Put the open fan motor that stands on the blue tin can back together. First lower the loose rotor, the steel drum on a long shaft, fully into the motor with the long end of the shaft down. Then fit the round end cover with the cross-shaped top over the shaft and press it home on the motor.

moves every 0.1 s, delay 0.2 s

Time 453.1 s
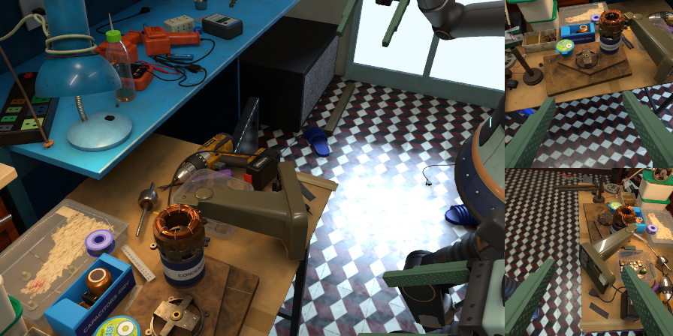C539 R551585455458558430414498550080e621602519 L533609320433564538549499587080e622622300

hold
L496500505500501502500
L490501513499502504494
L482501522498503507500
L474501530498504511495
L469502536498506512500
L466502540497507513495
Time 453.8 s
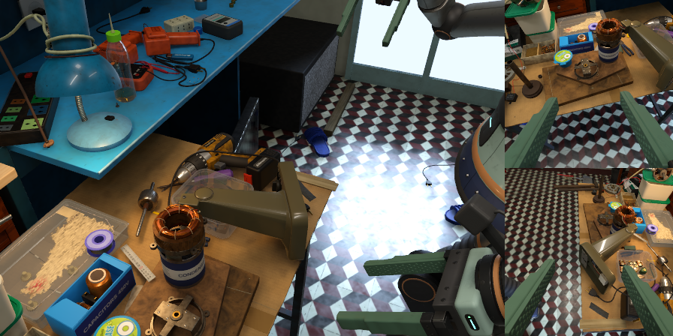C539 R551585455458558430414498550080e621602519 L528609325430560539551504586074e620624301

L466502541497506512500
L467503541496506510495
L467503542495507508500
L466503541495507507495
L467504541495507506500
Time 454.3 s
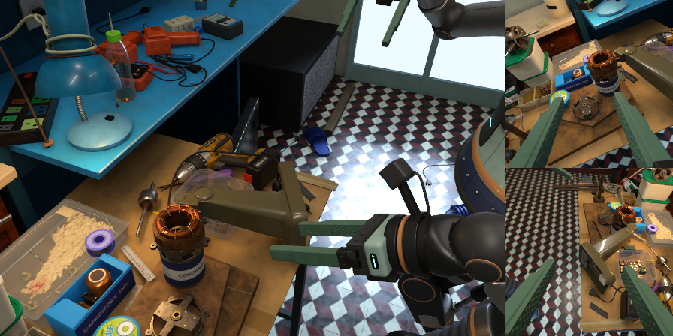C539 R551585455458558430414498551080e621602519 L508611349424547545559523577059e607628302

L466504541494506504496
L466504540493506503500e448492506
L466504540492507502495e448491512
L466504540491507502500e448489517
L467503538489506501495e450489524
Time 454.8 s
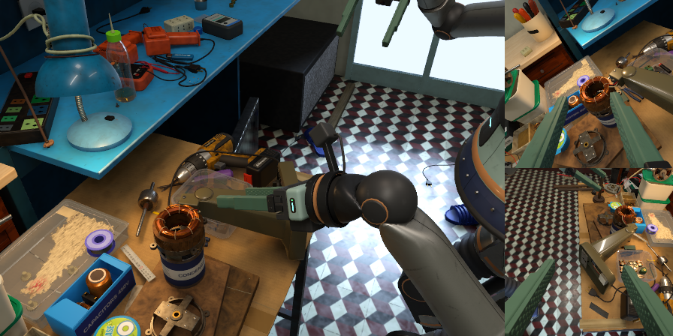C539 R551585455458558430414498551080e621602519 L490613373426546550566536565046e581625302

L466503538487506501500e450489532
L466502539486506501495e453488538
L465501539485506500500e456485543
L467500537484506499496e460482546
L469500535483506499500e465479547
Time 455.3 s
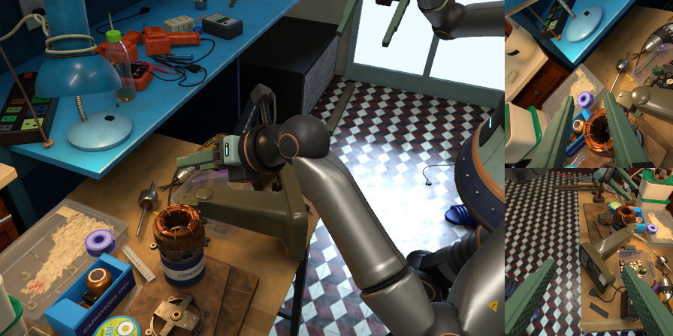C539 R551585455458558430414498551080e621602519 L471615395431556547573551546035e554619317

L470499534482506499496e470475548
L470499534482506499500
L470499534483506500496
L472499533484505500500
L475499529485504499500e489460545
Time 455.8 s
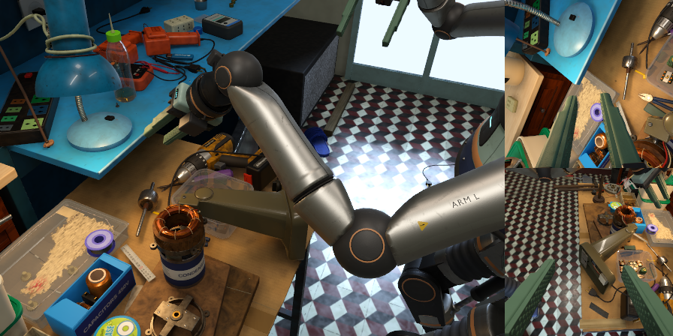C539 R551585455458558430414498551080e621602519 L454615415437570533577561518023e535606343

L480499523488504499500e493462537
L486498515492503500500e497471526
L493499508496501500500e499482515
Le500493506
L500501501500500500500
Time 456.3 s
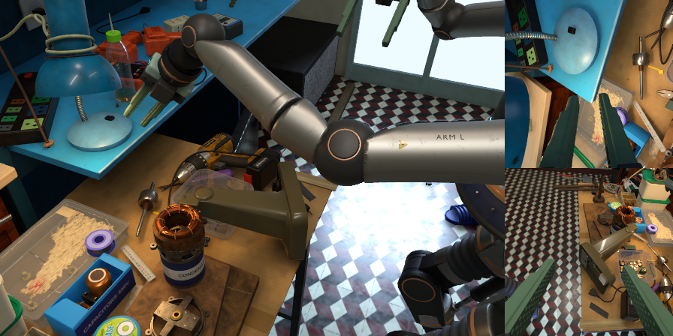C539 R551585455458558430414498550080e621602519 L444614427439577521578562498023e530587365

L500501500
hold
R500501500 L500502500
R500505500e500506500 L500506500e500505500
R500511500e499512500 L500511500e500511500
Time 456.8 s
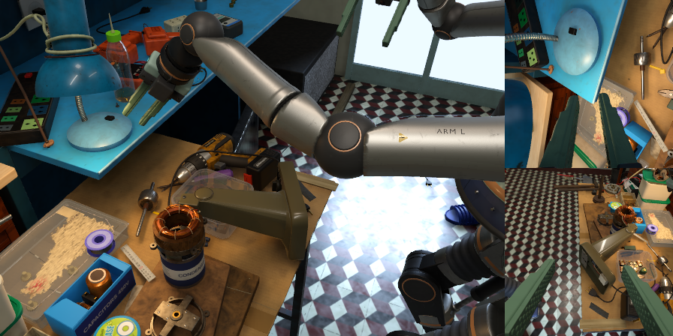C539 R551585455458558430414498550080e621602519 L443614428439577521578562498023e530585367

R500516500e499517500 L500516500e500517500
R500521500e500520500 L500520500e500520500
R500524500e502522500 L500524500e500522500
R500525500e502523500 L500525500e500522500
R500522500e501521500 L500523500e500521500
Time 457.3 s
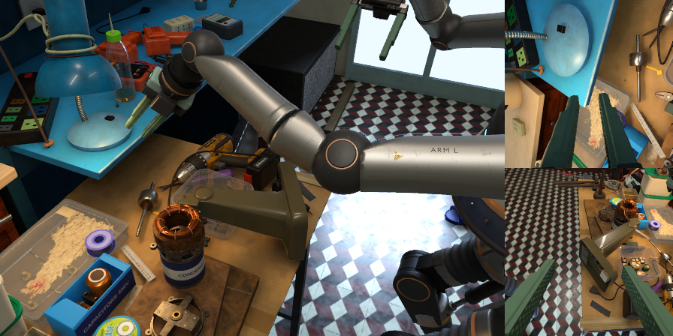C539 R551594455458558430414498550080e621609519 L443622428439577521578562498023e530592367

R500519500e500519500 L500519500e500519500
R500519500e500519500 L500519500e500519500
R500519500e500519500 L500518500e500518500
R500519500e500519500 L500518500e500519500
R500519500e500519500 L500519500e500519500
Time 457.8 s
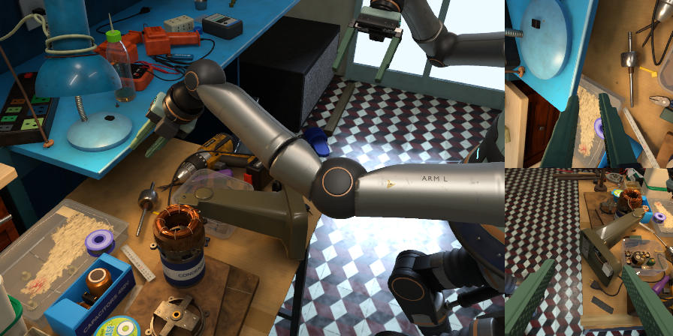C539 R551605455458558430414498550080e622621519 L443633428439577521578562498023e530604367

R500520500e500519500 L500519500e500519500
R500518500e500518500 L500518500e500519500
R500518500e499518500 L500518500e500518500
R500519500e500519500 L500520500e500519500
R500518500e500519500 L500518500e500519500
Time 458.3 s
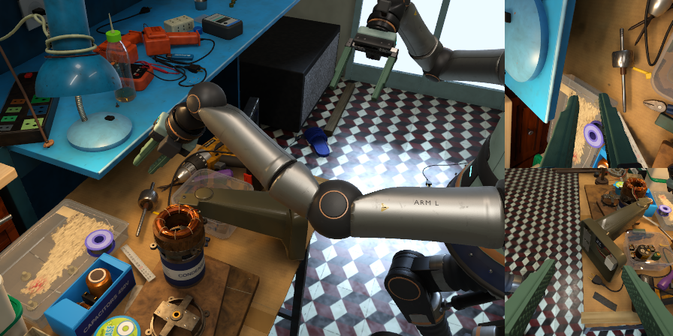C539 R551616455458558430414498550080e622631519 L443645427439577521578562498023e530614366

R500518500e500518500 L500518500e500518500
R500518500e500518500 L500518500e500518500
R500518500e500518500 L500517500e500518500
R500517500e499518500 L500517500e500518500
R500518500e499518500 L500518500e500518500
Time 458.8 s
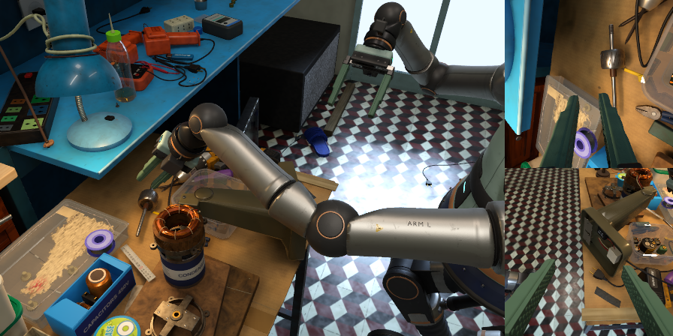C539 R551626455458558430414498550080e622641519 L443655427439577521578562498023e530624366

R500518500e500518500 L500518500e500518500
R500516500e499517501 L500516500e500517501
R500510500e497513501 L500510500e500513501
L500504500
R500500500
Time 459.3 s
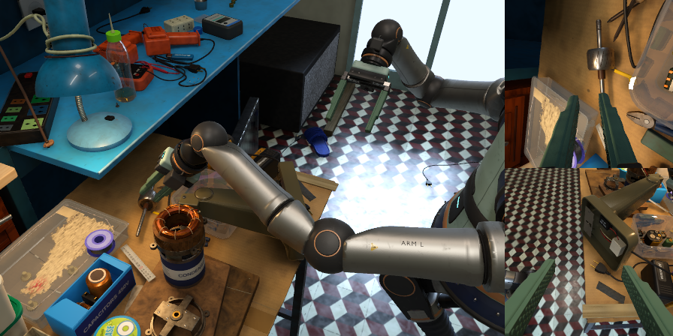C539 R551636455458558430414498551080e621651519 L443664427439577521578562498023e530634367

hold
L500502500
hold
L500501500
L498507501
L495515501499500500497
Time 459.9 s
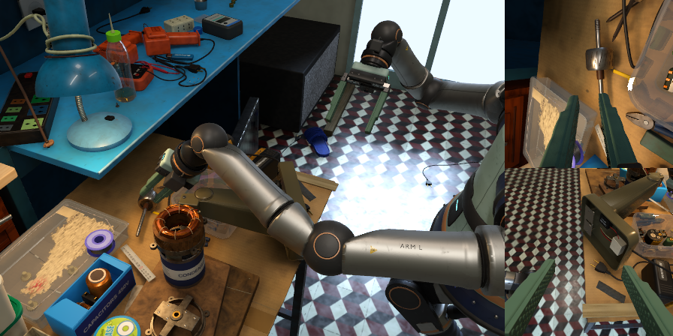C539 R551636455458558430414498550080e621653519 L443664427439577521578562498023e530636367

L493520502
L493521502
L493521502
L492520502
L492515502
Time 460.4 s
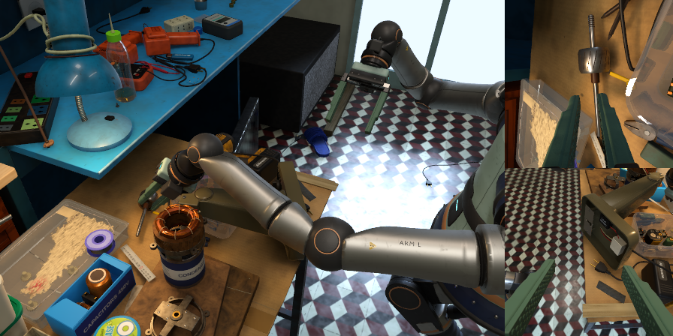C539 R551636455458558430414498550080e621653519 L441672428439577520578562497020e531637370

L493510502
L495507501
L497504501
L498501500
hold
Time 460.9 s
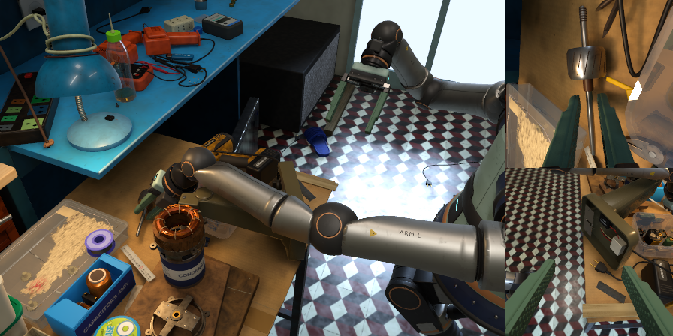C539 R551636455458558430414498550080e621653519 L437680429440577520578562497020e532635377

hold
L500501500499500501480
L500501500
hold
hold
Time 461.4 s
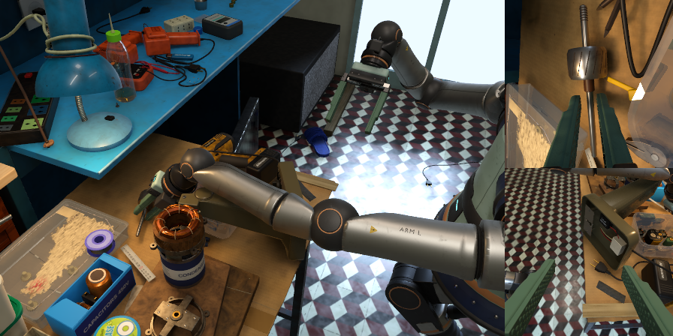C539 R551636455458558430414498550080e621653519 L436680429439577520578563497014e533635378

hold
hold
L504492499
L508484498
L511474496
L513465497
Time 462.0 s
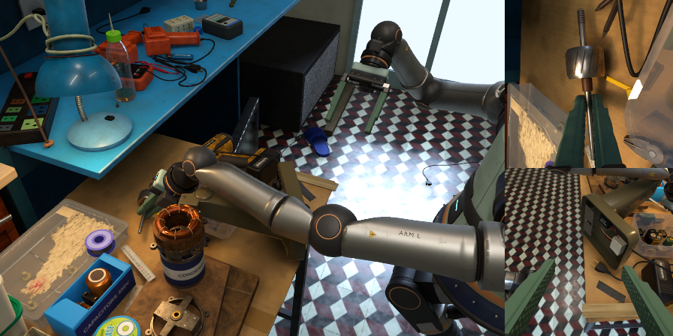C539 R551636455458558430414498550080e621653519 L437679429439577519578563497007e532636376

L513458497
L513454496
L513452494e496487491
L513449492e496483493
L514448489501501500500e497483489
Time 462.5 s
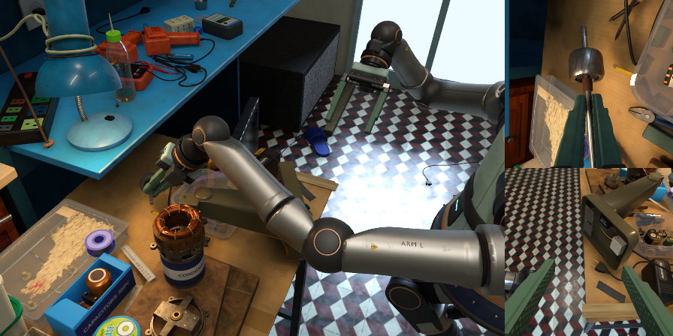C539 R551636455458558430414498550080e621653519 L444658427439577519578563497007e529634366

L517451485501502499500
L520456478500504499500
L524461473500506499500
L527469468500507499500
L529475464500508498500
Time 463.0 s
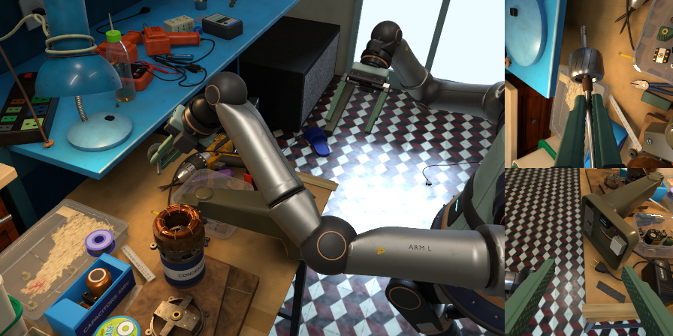C539 R551636455458558430414498550080e621653519 L454633418441578522578562493007e527625359

L530480461500509498500
L531484461500509498500
L532488459499509498500e508496454
Re500499500 L532491459499509497500e514490447
L533495459500509497500e518492448
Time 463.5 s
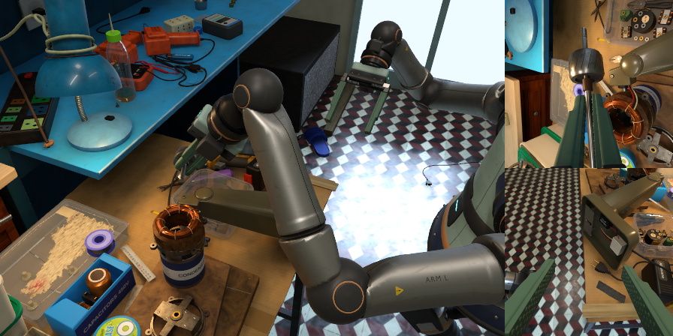C539 R551636455458558430414498550080e621653519 L470621398447579530578559481007e528625339

L533498460500509497500e522496451
R500500500 L534500459500509498500e527499450
L533504459501508498500
L528517463500507498500
L522530469500506498500
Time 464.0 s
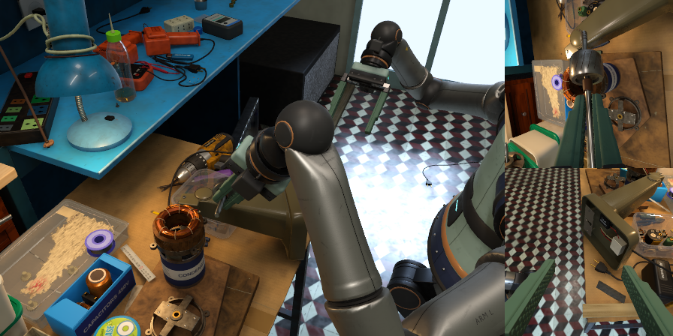C539 R551636455458558430414498550080e621653519 L488620375456582537576556467007e539622311

L514540479500504498500
L506546486
L501545493501501499500
L499540496501501500500
L499529498
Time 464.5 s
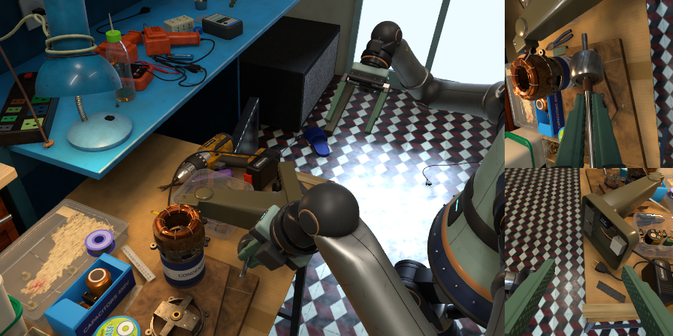C539 R551636455458558430414498550080e621653519 L496640362461583540575554461007e558625291

L499518499
L499508499
hold
hold
hold
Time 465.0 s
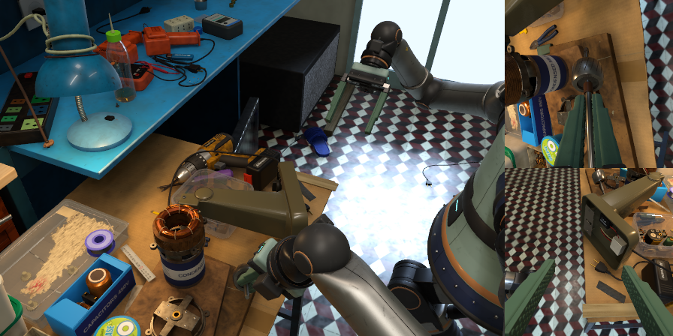C539 R551636455458558430414498550080e621653519 L496652361461583541574554461007e566623286

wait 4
L501503504500497500500
L503507507500493500500
L504510509501491500500
L504512509501491500500
L504513509500491500500
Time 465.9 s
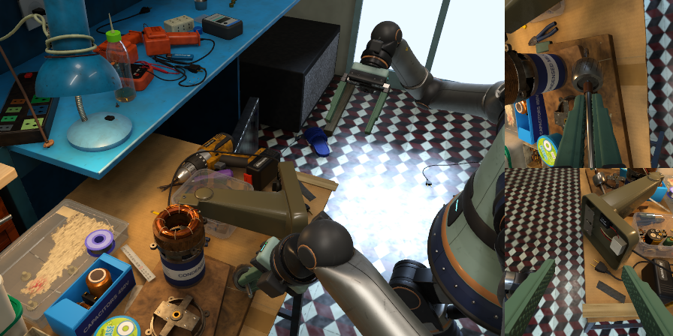C539 R551636455458558430414498550080e621653519 L496654363458583538577554466007e565623286

L503512509500491500500
L500513505500493500500
L497514500500495500500
L494514495
L492512492
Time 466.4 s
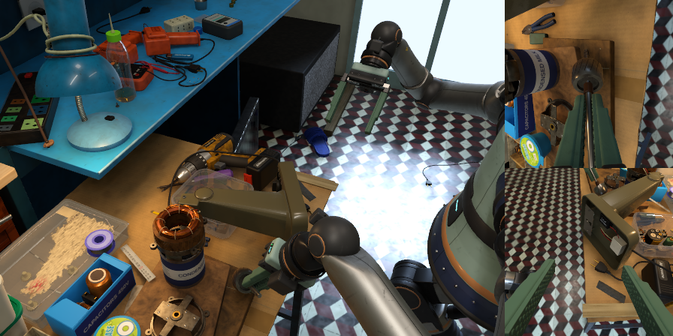C539 R551636455458558430414498550080e621653519 L497662367453583531581554478007e562626288

L491513490500500500500
L490514492
L490513493
L491512493
L493511494
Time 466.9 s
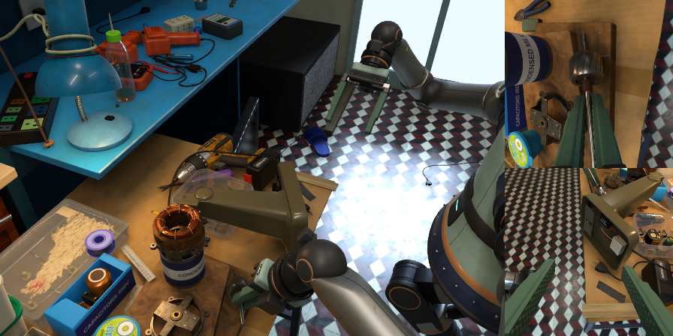C539 R551636455458558430414498550080e621653519 L492669363452582531581555480008e564625287

L493511496
L494509497
L494507498499500500500
L497504499
L499501499500500500510
